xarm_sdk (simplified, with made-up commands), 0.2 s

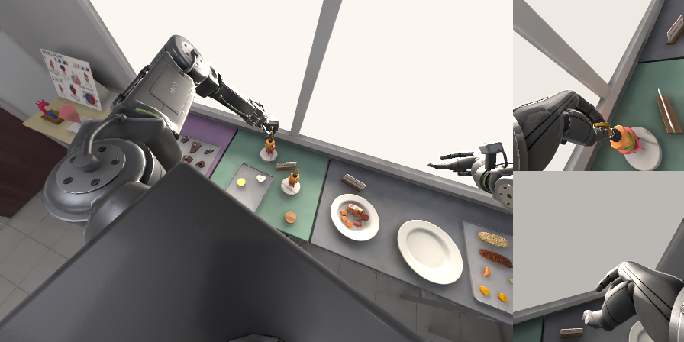R 591 -202 421, 24 51 -82, 91 -42 0, 21, tips 13 16 104, 13 63 105, 5 37 63, -9 34 55, -18 32 50. L 572 309 181, 0 1 -100, -97 26 0, 0, tips 13 -33 105, 17 -47 105, 5 -46 104, -8 -36 47, -18 -35 43. Base. Head 37 62. Camera 103 39 819, 38 29 -88, 60 -80 0
right.set_servo_cartesian([591.3, -201.8, 420.6, 179.7, -34.7, 65.0])
right.set_gripper_position(221)
right.move_thumb(13.0, 16.2, 104.0)
right.move_index(12.6, 62.8, 105.0)
right.move_middle(5.5, 36.6, 62.5)
right.move_ring(-8.7, 34.1, 55.3)
right.move_little(-18.3, 32.5, 50.4)
left.set_servo_cartesian([572.1, 308.6, 180.6, -179.9, 0.4, -105.1])
left.set_gripper_position(5)
left.move_thumb(13.0, -33.0, 104.6)
left.move_index(17.0, -46.6, 105.1)
left.move_middle(4.9, -45.6, 104.3)
left.move_ring(-8.5, -36.1, 47.0)
left.move_little(-18.2, -34.8, 43.1)
base.move(0.0, 0.0, 0.0)
head.move(37.1, 61.7)

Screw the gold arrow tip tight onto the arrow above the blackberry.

right.set_servo_cartesian([592.3, -201.7, 420.1, 179.8, -34.7, 64.9])
right.set_gripper_position(220)
right.move_thumb(12.8, 16.1, 104.0)
right.move_index(12.5, 62.8, 105.0)
right.move_middle(5.5, 36.7, 62.6)
right.move_ring(-8.8, 34.2, 55.0)
right.move_little(-18.0, 32.4, 50.5)
left.set_servo_cartesian([572.7, 309.2, 177.8, -180.1, 0.1, -132.6])
left.set_gripper_position(0)
left.move_thumb(16.5, -62.9, 88.6)
left.move_index(16.3, -29.1, 96.3)
left.move_middle(4.4, -36.7, 99.9)
left.move_ring(-8.7, -36.4, 47.6)
left.move_little(-17.7, -34.0, 43.9)
base.move(0.0, -0.1, 0.0)
